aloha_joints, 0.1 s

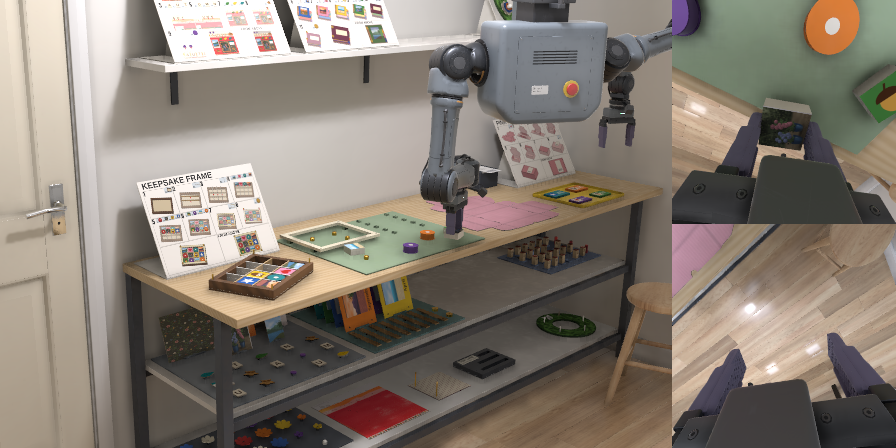R joints -36 106 15 102 -66 9 111, 389 -533 304, 0 0 -100, 0 -100 0, 94. L joints -8 9 -40 104 41 -92 44, 308 94 64, 0 0 -100, 70 -72 0, 49. Torso joints 669. Base. Camera -2294 1259 908, 92 -27 -28, -28 -96 1
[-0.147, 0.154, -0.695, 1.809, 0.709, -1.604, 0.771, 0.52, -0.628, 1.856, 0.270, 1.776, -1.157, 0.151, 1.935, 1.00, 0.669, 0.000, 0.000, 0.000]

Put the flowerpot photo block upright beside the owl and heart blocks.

[-0.153, 0.223, -0.687, 1.911, 0.743, -1.677, 0.806, 0.42, -0.626, 1.855, 0.269, 1.777, -1.158, 0.149, 1.934, 1.00, 0.669, 0.000, 0.000, 0.000]
